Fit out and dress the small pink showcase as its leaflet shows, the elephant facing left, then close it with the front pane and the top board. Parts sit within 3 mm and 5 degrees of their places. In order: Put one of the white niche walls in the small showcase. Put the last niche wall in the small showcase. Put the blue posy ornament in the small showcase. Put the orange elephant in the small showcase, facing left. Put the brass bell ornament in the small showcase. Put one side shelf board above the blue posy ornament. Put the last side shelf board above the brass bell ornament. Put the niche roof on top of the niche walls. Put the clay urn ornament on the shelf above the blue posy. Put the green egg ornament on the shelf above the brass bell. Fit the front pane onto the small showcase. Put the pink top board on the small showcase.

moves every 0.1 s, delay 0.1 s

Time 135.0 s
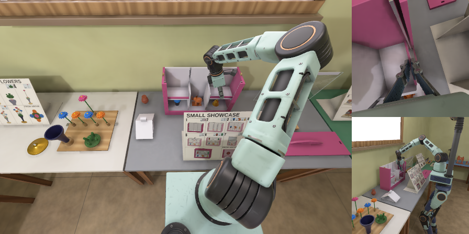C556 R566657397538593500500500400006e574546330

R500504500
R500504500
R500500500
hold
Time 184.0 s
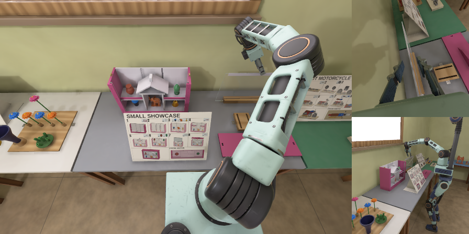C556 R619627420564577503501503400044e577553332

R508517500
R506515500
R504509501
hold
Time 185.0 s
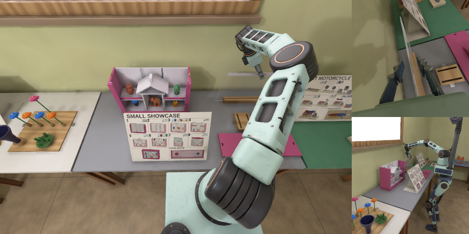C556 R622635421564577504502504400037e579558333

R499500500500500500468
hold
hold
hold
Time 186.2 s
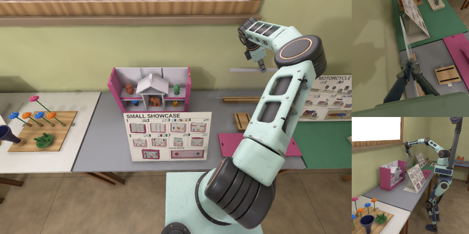C556 R622625420564577504502504400004e578553331

hold
R500498500
hold
hold
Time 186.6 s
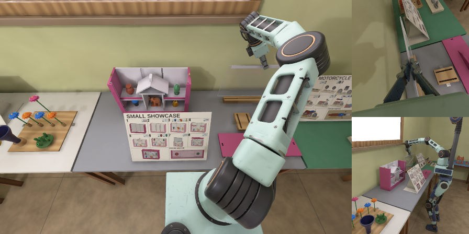C556 R622621420564576504502504400004e578551330

R499496498500496500500
R497493496500492500500
R494486490500488500500e515476476
R490479485499484501500
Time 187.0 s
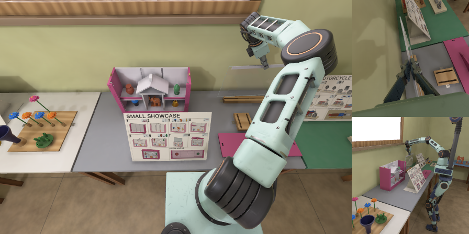C556 R622620419564576508508504400004e580548327

R486472479499482501500
R482467475499482501500
R479465473498482500500
R478463473498482500500
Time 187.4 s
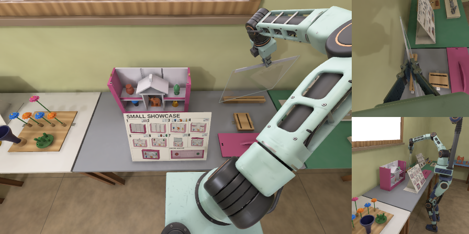C556 R616610411559577524534503406004e585532310

R476462473499482500500e496467452
R475462473499483500500
R474463474499483500500
R472462474499482500500
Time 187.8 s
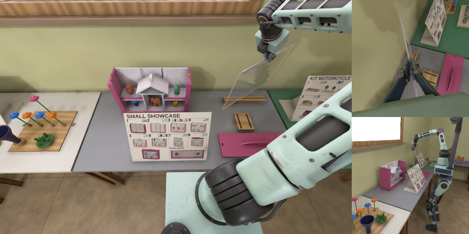C556 R606594399550577538559501420004e584517288

R470463475500482499500e490483453
R469464477500482499500
R467465479499482500500
R466466481500482500500
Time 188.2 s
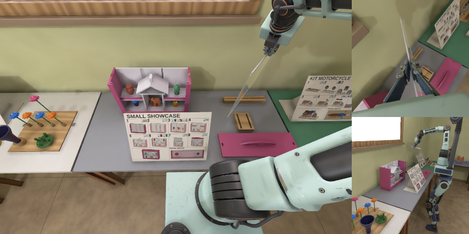C556 R591577386537578551582499443004e580509263

R465469484501482499500
R463471486500481500500
R461474489500481500500
R460475492501481500500
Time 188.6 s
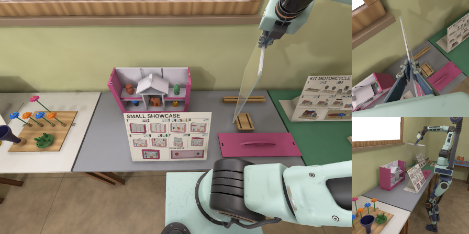C556 R577566380524578557593497464004e584512255

R458478494501481501500
R456480496500481501500
R455483499501481501500
R453485501501481501500
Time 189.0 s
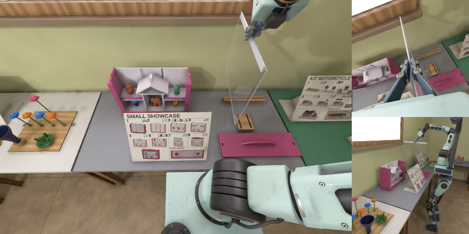C556 R559558376508579561600496492004e590517254

R452487502501481501500
R451490504501481501500
R451493506501481500500
R450495507500481501500e498501530
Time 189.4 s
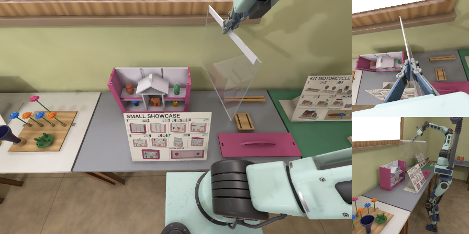C556 R536553377488578561597496525004e593520267

R448496509500481501500
R447498510501481501500
R447500511501482501500
R447502510501482501500
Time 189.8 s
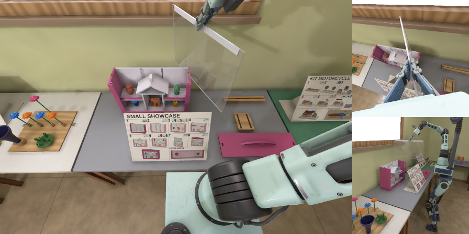C556 R515552381472579555587497549004e591520279

R447503510501481502500
R448504511501482502500
R452505510500482502500
R454505509500481501500
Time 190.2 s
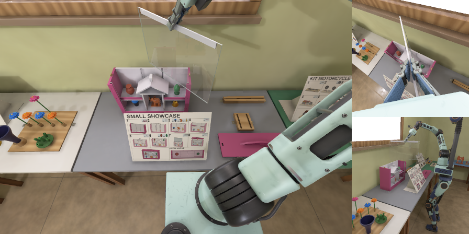C556 R492554386457578545570498571004e586523297

R461505508500482502500
R466505507500482502500
R472505505500482502500
R477504504500482501500
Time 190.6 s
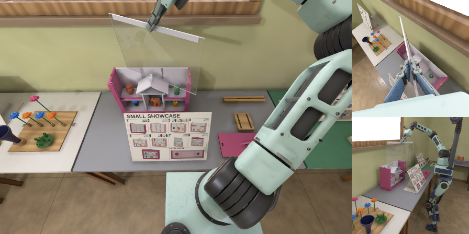C556 R473557390444578528544499590004e576533319

R482503503501482501500
R487502502501482502500
R492502501500483502500
R495501500500484501500
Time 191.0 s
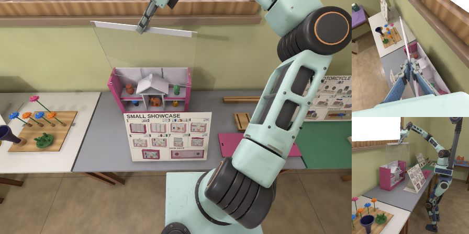C556 R466559391438577513520499598004e571539328

R497500499500488500500
R499498499500493500500
R501498499500497501500
hold
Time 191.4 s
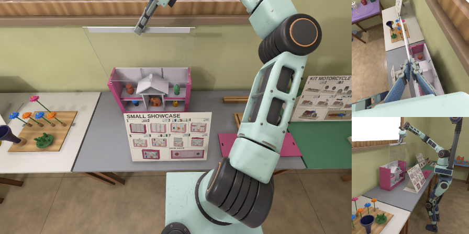C556 R464560391436577501501500600004e565544334

hold
hold
hold
hold
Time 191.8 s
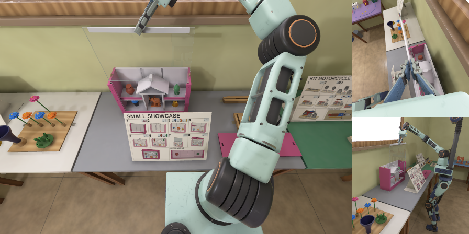C556 R464560391436576500500500600004e565544334

hold
R497501501500499501500
R494504503500499502500
R495507503500500502500
R500507502500500503500
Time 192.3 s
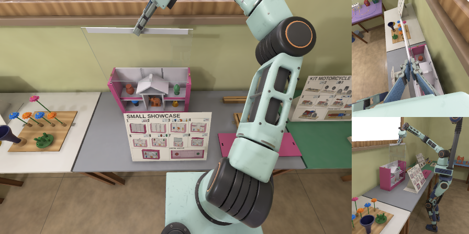C556 R462561392434575500499500600004e564546335

R506504501
R507500500
R505498498500501499500
R503498497
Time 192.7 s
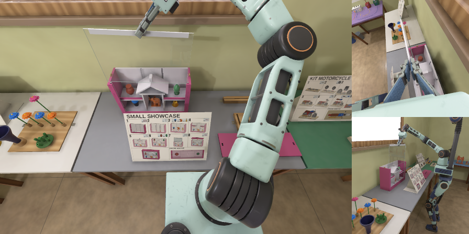C556 R464563392433574500499500600004e567548335

R501499497500502500500
R500500497
R499499497
R499499498500501499500
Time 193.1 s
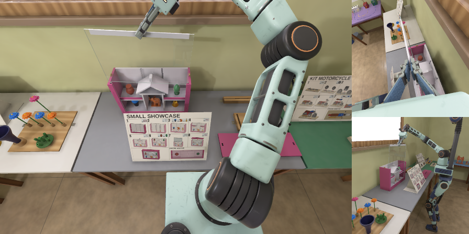C556 R464564391433574501501499600004e568547334

R501499499
R504499500499500500500
R506500501499499500500
R504500502499499499500
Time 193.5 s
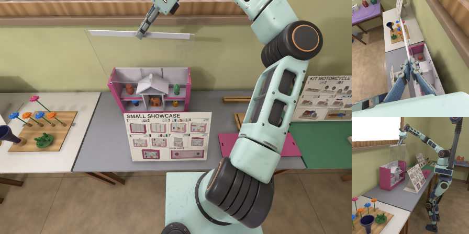C556 R465564391434575501501500600004e569547334

R501500502
R499500501501500499500
R500500499501499499500
R500499498
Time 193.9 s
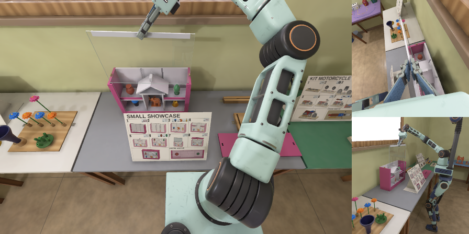C556 R465565392435576500501500600004e567547334

R500499498500498499500
R500499498500497499500
hold
R500499500501498500500
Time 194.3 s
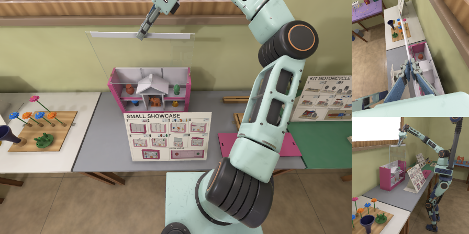C556 R465565391435576499498500600004e567547335

R501498500501498500500
hold
hold
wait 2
R500500499501499500500
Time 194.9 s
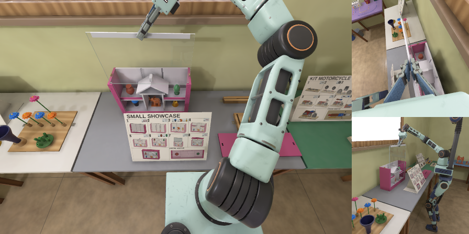C556 R465565392435576498498500600004e567547335

R499503498501500500500
R499505500501501500500
R499505502501502500500
R500505502500502500500
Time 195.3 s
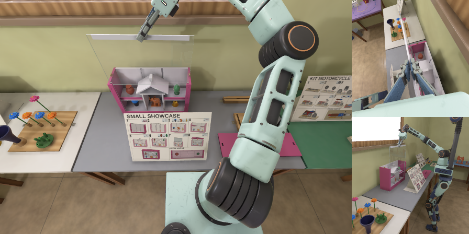C556 R464567392436577500499499600004e568548335

R500505501500502500500
R500503500
R500500500501501500500
hold
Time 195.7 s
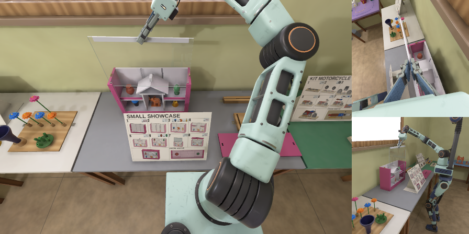C556 R464569392436577501501500600004e568549335

R501498500500501500500
hold
R501500499
R500509499
R499520499500500499500
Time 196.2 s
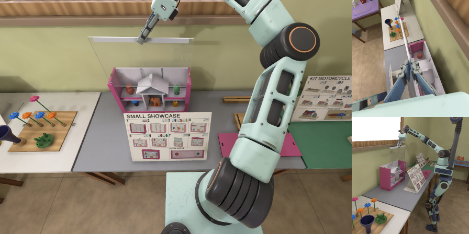C556 R464570392436577501501499600004e568548335

R499531500
R499536500
R500539499
R500539499500499499500
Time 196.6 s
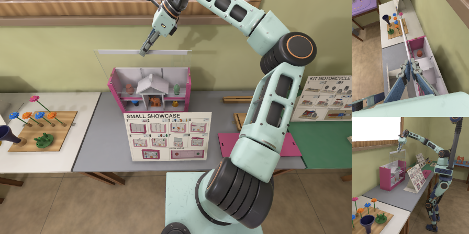C556 R463585392436577501501499600004e572554335

R500536499
R500534500
R501530500
R501528500
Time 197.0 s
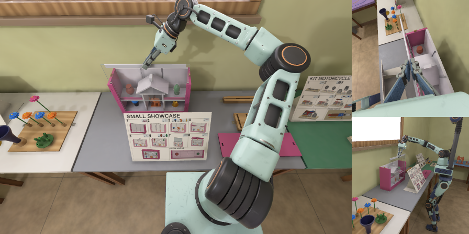C556 R463601392437577501500499600004e575561337

R501526500
R501525500
R500525500
R500522500
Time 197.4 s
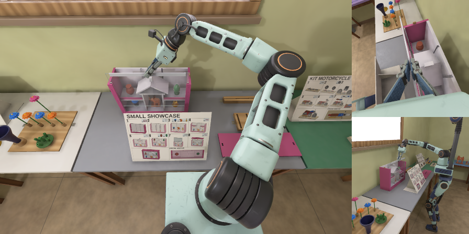C556 R463613392437578501500500600004e576567337

R501520500
R501518500
R501517500
R500513500
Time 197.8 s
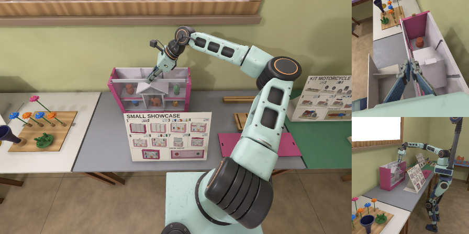C556 R463623392437578501500499600004e577572338

R500507500
R501501500
R501498500
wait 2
R500501500
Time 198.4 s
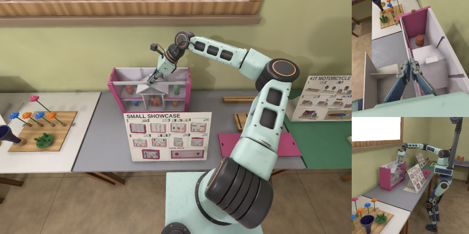C556 R463626392437578501500499600004e578574338

R500503500
R500504500
R501503500
R501503500
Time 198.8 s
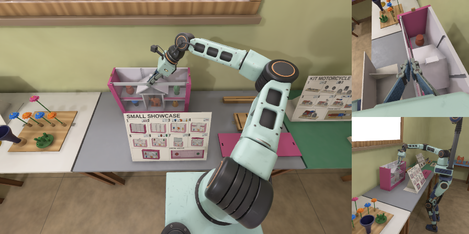C556 R463627392437577501500499600004e578574338

R500502500
R500502500
R501504500
R500499500
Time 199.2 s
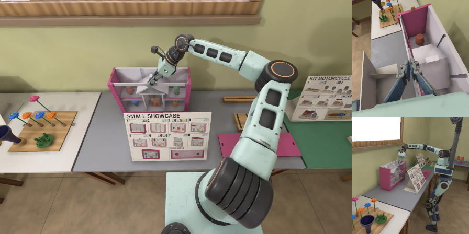C556 R463628392437577501500499600004e578575338

hold
hold
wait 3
R500500500500499500538
hold
